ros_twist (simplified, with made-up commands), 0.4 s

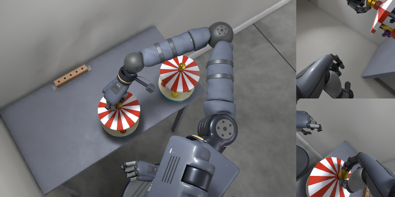R 426 -130 1025, 0 -1 -100, 11 99 -1, 21, tips 15 28 124, 23 65 125, 6 63 125, -10 40 61, -21 40 55. L 239 44 931, 51 61 -60, -63 -21 -75, 25, tips 16 -19 107, 17 -75 107, 6 -43 74, -10 -40 66, -21 -39 59. Base. Camera 104 154 2216, 19 -30 -94, -77 -63 4

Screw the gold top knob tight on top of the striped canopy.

right_twist: {linear: {x: -0.002, y: 0.001, z: 0.000}, angular: {x: 0.01, y: 0.00, z: -1.37}}
right_gripper: {position: 0.007}
right_thumb: {thumb_x: 0.000, thumb_y: 0.000, thumb_z: 0.000}
right_index: {index_x: 0.000, index_y: 0.000, index_z: 0.000}
right_middle: {middle_x: 0.000, middle_y: 0.000, middle_z: 0.000}
right_ring: {ring_x: 0.001, ring_y: 0.002, ring_z: -0.010}
right_little: {little_x: -0.002, little_y: 0.001, little_z: -0.006}
left_twist: {linear: {x: 0.000, y: 0.000, z: 0.000}, angular: {x: 0.00, y: 0.00, z: 0.00}}
left_gripper: {position: 0.025}
left_thumb: {thumb_x: 0.000, thumb_y: 0.000, thumb_z: 0.000}
left_index: {index_x: 0.000, index_y: 0.000, index_z: 0.000}
left_middle: {middle_x: 0.000, middle_y: 0.000, middle_z: 0.000}
left_ring: {ring_x: 0.000, ring_y: 0.000, ring_z: 0.000}
left_little: {little_x: 0.000, little_y: 0.000, little_z: 0.000}
cmd_vel: {linear: {x: 0.000, y: 0.000}, angular: {z: 0.000}}
